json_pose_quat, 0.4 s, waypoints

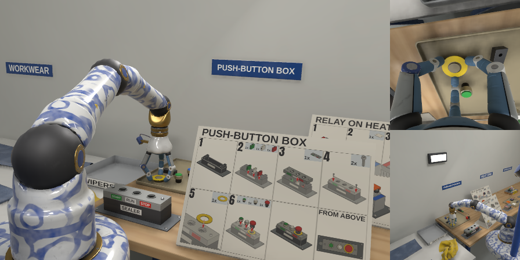R 675 91 20, 0 0 -100, 73 -69 -1, 46, tips 0 -32 146, 27 15 146, -26 15 146. Base. Camera -391 -416 468, 92 33 -23, 34 -94 3
{"arm": {"position": [0.675, 0.091, 0.020], "rotation": [0.003, -0.919, -0.395, 0.001], "gripper": 0.046, "thumb": [0.000, -0.032, 0.146], "index": [0.027, 0.015, 0.146], "middle": [-0.026, 0.015, 0.146]}, "base": [0.000, 0.000, 0.000]}

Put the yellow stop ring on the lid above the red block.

{"arm": {"position": [0.653, 0.071, 0.134], "rotation": [0.004, -0.953, -0.263, -0.153], "gripper": 0.032, "thumb": [0.000, -0.027, 0.144], "index": [0.019, 0.011, 0.144], "middle": [-0.018, 0.011, 0.144]}}
